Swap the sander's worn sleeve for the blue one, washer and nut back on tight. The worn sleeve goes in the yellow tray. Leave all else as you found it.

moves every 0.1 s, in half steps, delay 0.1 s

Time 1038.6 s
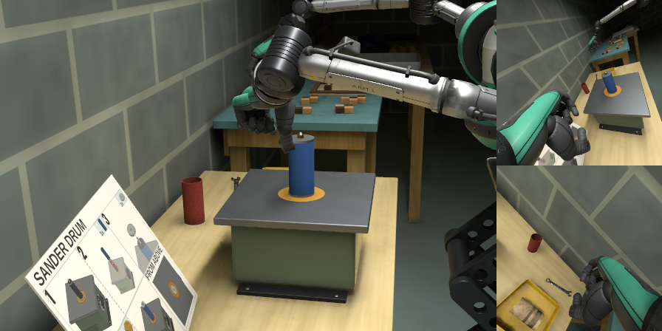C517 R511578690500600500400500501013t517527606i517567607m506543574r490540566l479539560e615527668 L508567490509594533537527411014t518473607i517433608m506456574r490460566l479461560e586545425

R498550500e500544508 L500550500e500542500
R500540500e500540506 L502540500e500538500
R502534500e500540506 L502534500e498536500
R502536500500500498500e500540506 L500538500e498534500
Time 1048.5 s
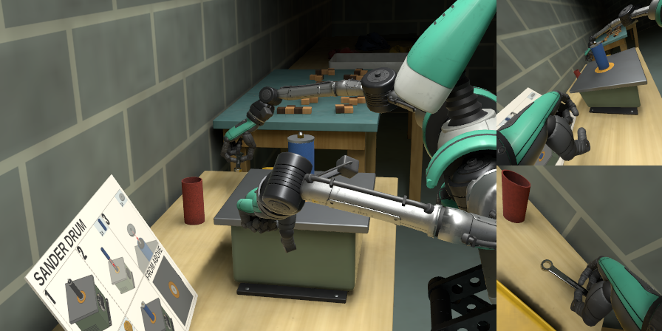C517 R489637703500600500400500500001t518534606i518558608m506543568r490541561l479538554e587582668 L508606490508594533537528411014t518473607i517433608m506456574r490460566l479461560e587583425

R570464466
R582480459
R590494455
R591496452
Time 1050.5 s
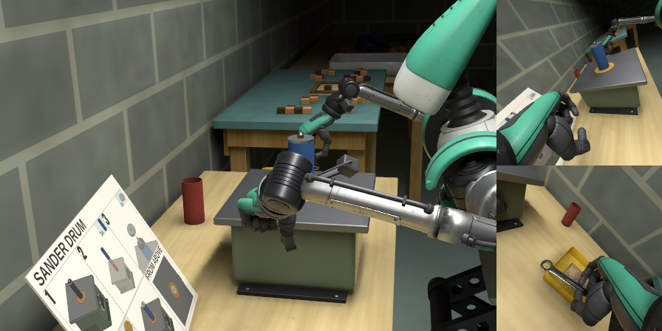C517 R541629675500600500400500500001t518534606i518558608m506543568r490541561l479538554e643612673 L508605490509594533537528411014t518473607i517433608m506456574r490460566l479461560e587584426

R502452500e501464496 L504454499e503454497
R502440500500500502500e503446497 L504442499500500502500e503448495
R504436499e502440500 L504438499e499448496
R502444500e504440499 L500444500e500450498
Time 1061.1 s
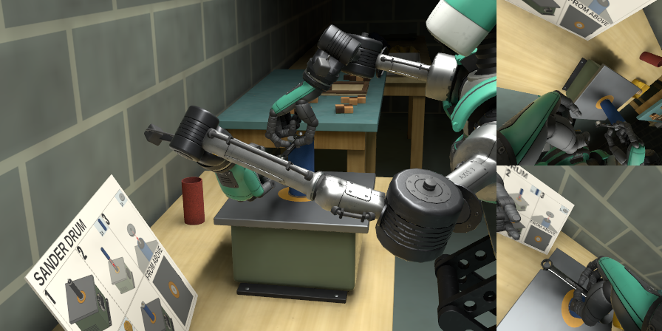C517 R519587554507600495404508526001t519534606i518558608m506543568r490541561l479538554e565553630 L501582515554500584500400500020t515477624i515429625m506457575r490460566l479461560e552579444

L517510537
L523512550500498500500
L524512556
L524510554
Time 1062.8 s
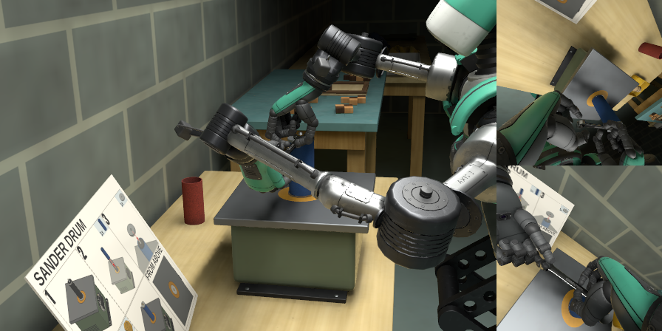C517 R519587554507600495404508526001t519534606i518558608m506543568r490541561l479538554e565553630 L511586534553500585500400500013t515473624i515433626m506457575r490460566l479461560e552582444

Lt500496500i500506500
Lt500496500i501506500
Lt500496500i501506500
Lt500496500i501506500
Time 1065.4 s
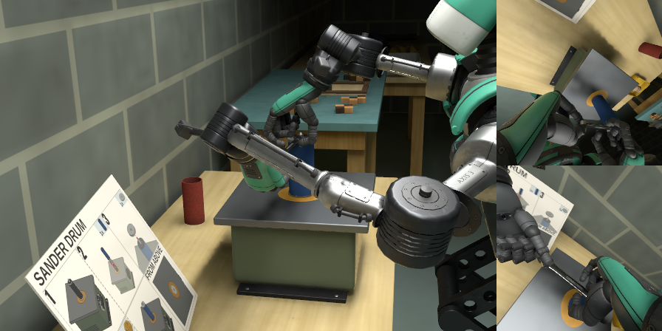C517 R519587554507600495404508526013t518527606i517567608m506543573r490541564l479539558e565553631 L511585534553500585500400500000t516461623i517451624m506455562r490458555l478458550e552582445

R500448502e507468496 Lt502479491i503519491m500500501
R503440514500502502500r500499501e518450508 Lt503475488i504523488
R510444533500504502500e526454520 Lt503471486i505527485
R518452557500508502500e537458542 Lt504467482i506531481
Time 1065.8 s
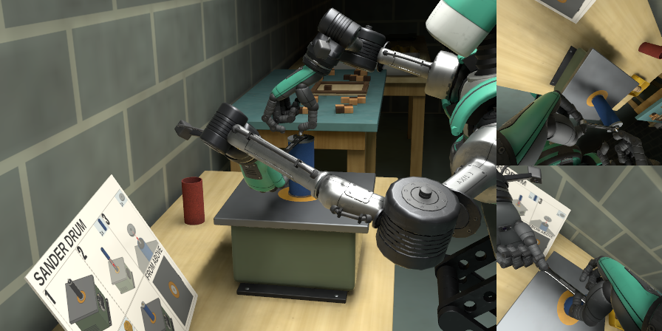C517 R520578555507600495404508526013t517527606i517567608m506543574r490541565l479539559e567547630 L511586534553500585500400500000t516461623i518450625m506455562r490456556l478458550e552583445

R526462580500512502500e548466560 Lt505463479i507534478
R530468596502514501500e556472568 Lt506460475i508537474
R532472601502514501500e566478574 Lt505463479i507533478
R532478603502516501500e569484571 L500498498500500500500t504467483i506530482
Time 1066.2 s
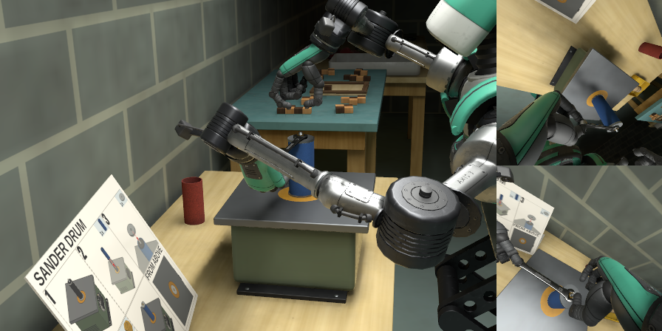C517 R524570570504600496406506533013t517527606i517567608m506543574r490540566l479539559e576540641 L511586534553500585500400500000t516460623i517451624m506455563r490456556l478458550e552582445

R534486603504516501500e566498568 Lt504471486i505527485m500500499
R534494603504518501500e561514563 L492498502t505467483i507530482
R534502603505520503500e563522561 L477498508t505468483i506530482
R531508598505520503500e564524556 L464498513t505467482
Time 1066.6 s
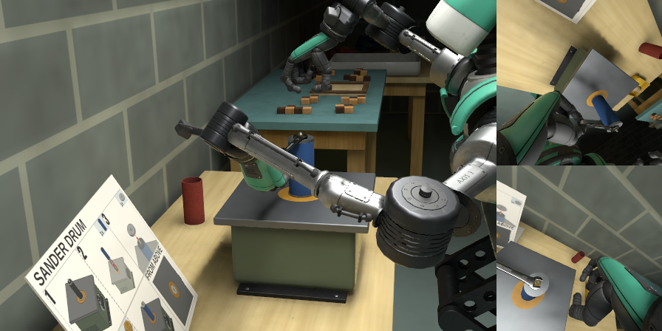C517 R531567590502600497410503544013t517527606i517567608m506543574r490540566l479539559e589540655 L511585534553500585500400500000t515461623i517451624m506455562r490456556l478458550e552582445

R527510590504518501500e559522545 L457498519t506464479i508534478
R522508571504514501500 L454498524t506460475i508537474m500500501
R516504548504510501500 L453498526
R508502525502506500500 L452498532t506461476i509537474
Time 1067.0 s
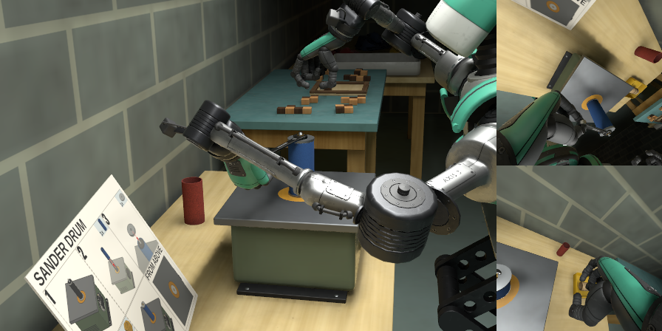C517 R537569609500600499416500555013t517527606i517567608m506543574r490540566l479539559e601545665 L503585538554500584500400500000t516460623i517451624m506455562r490456556l478458550e546583452

R502502510 L451500537
L451500543e468488553
L452500549
L456500554
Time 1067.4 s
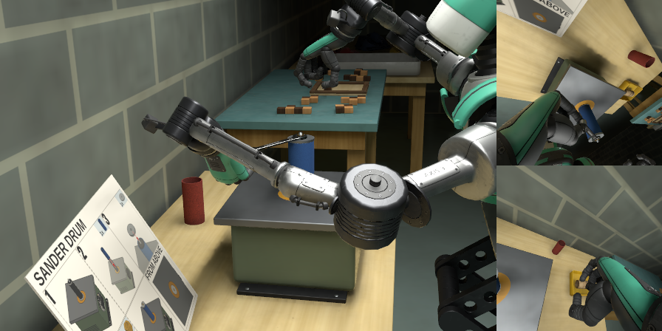C517 R538569612500600500418500557013t517527606i517567608m506543574r490540566l479539559e604546666 L494585546555500584500400500000t517459623i517450625m506455563r490456556l478458550e539582463

L461500559
L467500564
L471498567
L476500570502498500500
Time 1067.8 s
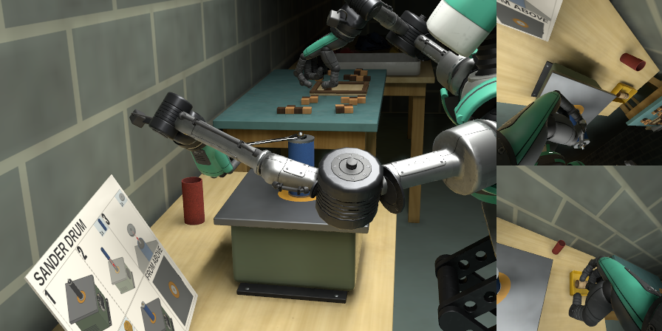C517 R538569612500600500418500557013t517527606i517567608m506543574r490540566l479539559e603546666 L488585557555501584500400501000t516460623i517450625m506455563r490456556l478458550e533580475

L483500572500502500500
L490500575500504500500
R497500503500500500500 L494500574500508500500
L500502574502508500500
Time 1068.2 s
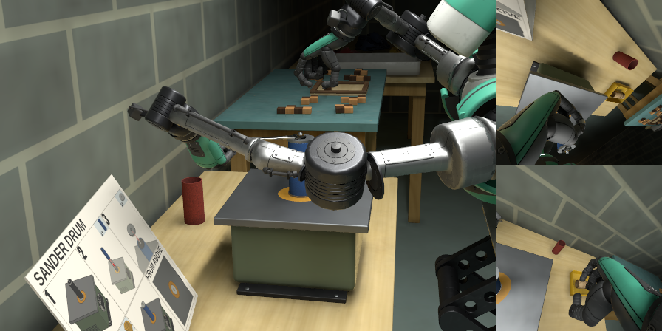C517 R538569611500600500418500557013t517527606i517567608m506543574r490540566l479539559e603546666 L486585572558500582500400501000t514458622i517450625m506455563r490456556l478458550e530576493

L506500573502510501500
L511502569500508502500
L517500568500508502500
L520500565500508500500
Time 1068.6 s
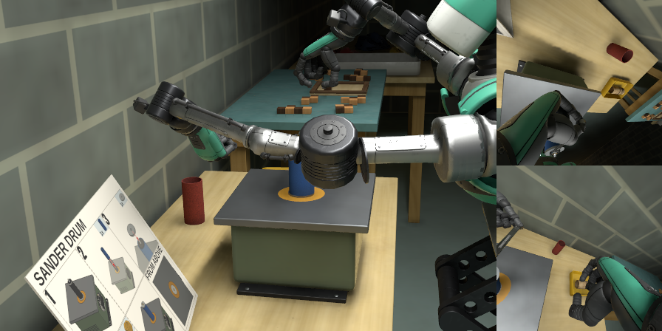C517 R538569611500600500418500557013t517527606i517567608m506543574r490540566l479539559e603546666 L488585583564500577500400501000t515458622i517450625m506455563r490456556l478458550e531573506

L524500562502508500500
L527500557502508501500
L528500553502506501500
L520498538
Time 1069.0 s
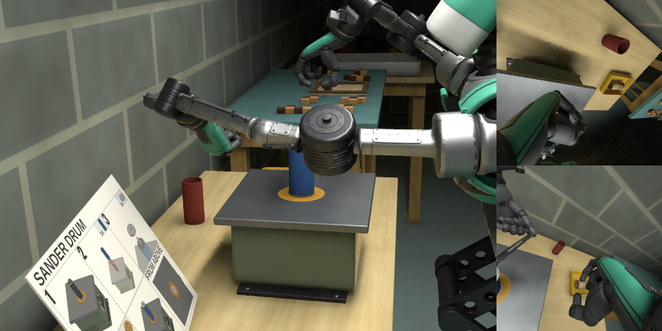C517 R538569611500600500418500557013t517527606i517567608m506543574r490540566l479539559e603546666 L492585591568500573500400500000t516458622i517450625m506455563r490456556l478458550e532572513

L505498519
L492498502500496500500
L486498495500494500500
L486500493
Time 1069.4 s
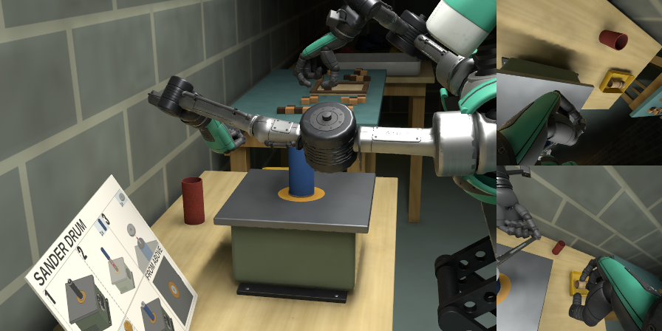C517 R538569612500600500418500557013t517527606i517567608m506543574r490540566l479539559e604546666 L493585593569500572500400501000t516458622i517450625m506455563r490456556l478458550e532571515

L487502497502496500500
hold
hold
hold
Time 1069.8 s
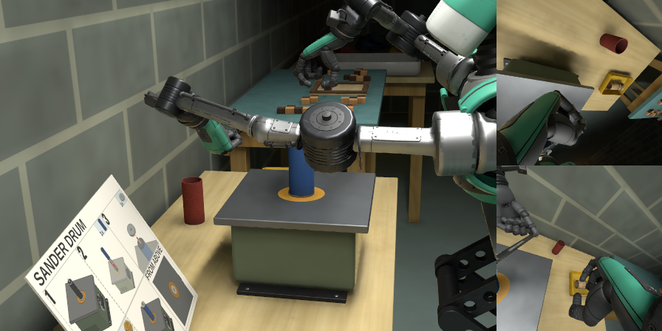C517 R538569612500600500418500557013t517527606i517567608m506543574r490540566l479539559e604546667 L491585592568500574500400500000t516458622i517450625m506455563r490456556l478458550e532571514

hold
Lt505466480i508536476
R497500495500506500500 Lt504473486i506530483m500499498r500499498l500500499
R489500488500516500500e485474483 Lt503480491i505523489
R481502480500526500500e478456470 Lt503482493i504520491r500500499
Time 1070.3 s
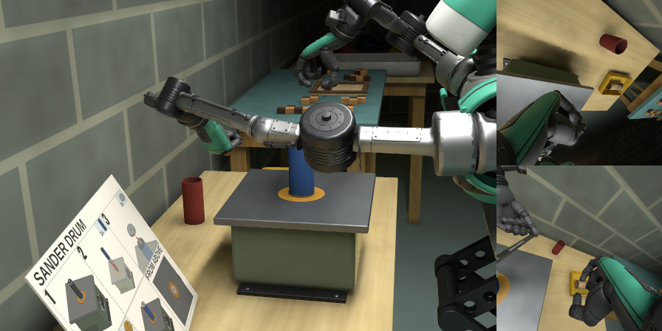C517 R537569612500600500418500558013t517527606i517567608m506543574r490540566l479539559e603545666 L491585592567500574500400500000t516459622i517450625m506455563r490456555l478458550e532571514

R475500473500534502500e473442457 Lt502483493i503517492
R474502469500540502500e468438446 Lm500501501r500500501l501500501
R472500470500542500500e470436439 Lt503477489i504521489r500500501
R472502470500542500500e473438433 Lt503473487i505525486
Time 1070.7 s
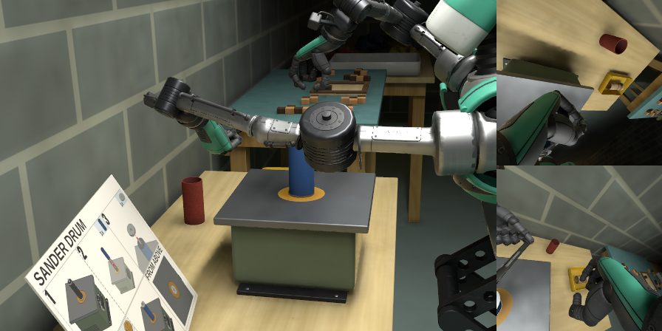C517 R533569607500600500433500574013t517527606i517567608m506543574r490540566l479539559e598535658 L491585592568500574500400500000t516461623i517451625m506454561r490456555l478458550e532571514

R472502470500540500500e472444429 Lt504469484i506529483m500500501
R472500470500540502500e467460432 Lt504470485i506528484
R472500470500542502500e466466430 L502498500t503478490i504520490m500500499r500500499
R472502470500542500500e466474428 Lt502482492i503516492m500500499
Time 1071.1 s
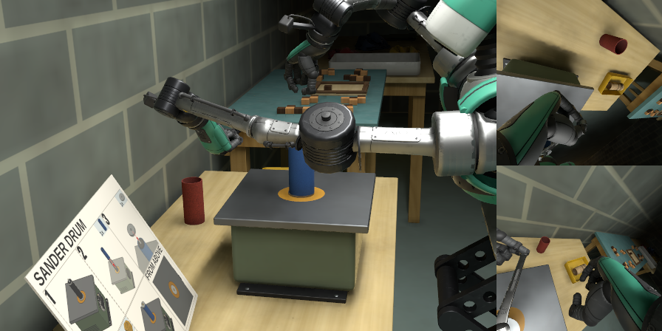C517 R527570601500600500457500590013t517527606i517567608m506543574r490540566l479539559e592524645 L491585592568500574500400500000t516460623i517451625m506455562r490456555l478457550e532571514

R472500470500540500500e468480428
R472502470500540500500e471482425 Lm500500501r500500501
R472502470500540502500e469488425
R472500470500540502500e466500430
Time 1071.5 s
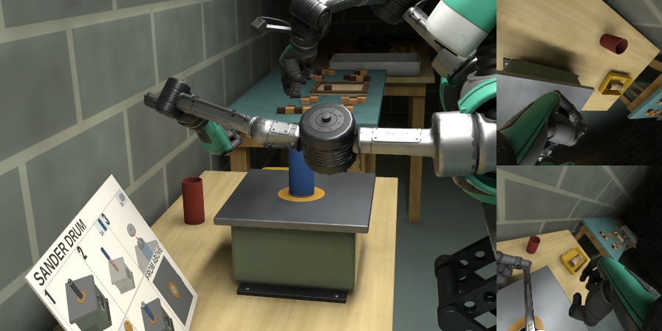C517 R520571594500600500488500599013t517527606i517567608m506543574r490540566l479539559e584519626 L491585592568500574500400500000t516460623i517450625m506455562r490457555l478457550e532571513

R472502470500540500500
R472504470500542500500
R472502470500542500500e471512425
R474504469500540500500e483504414
